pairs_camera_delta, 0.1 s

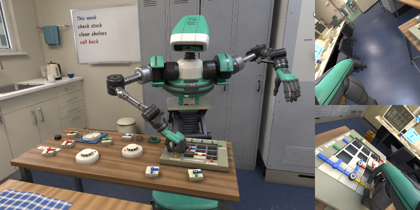R 89 219 906, 7 96 27, 96 1 -28, 5, tips 18 33 106, 18 59 108, 7 45 63, -10 43 55, -22 42 51. L 606 -42 987, 4 96 27, 1 -27 96, 96, tips 15 12 123, 21 -106 124, 4 -106 125, -13 -107 122, -28 -104 102. Base. Camera 1287, -3 -96 -28

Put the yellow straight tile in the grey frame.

R: position x=+0 y=+1 z=+0 rotation rx=+0.1 ry=+0.0 rz=+0.0 grip=+3 thumb thumb_x=+0 thumb_y=-3 thumb_z=+1 index index_x=+0 index_y=+3 index_z=+0 middle middle_x=+0 middle_y=-1 middle_z=+1 ring ring_x=+0 ring_y=+0 ring_z=+0 little little_x=+1 little_y=+0 little_z=+0 | L: position x=+0 y=+0 z=+0 | base forward=+0 left=+0 turn_left=+0.0
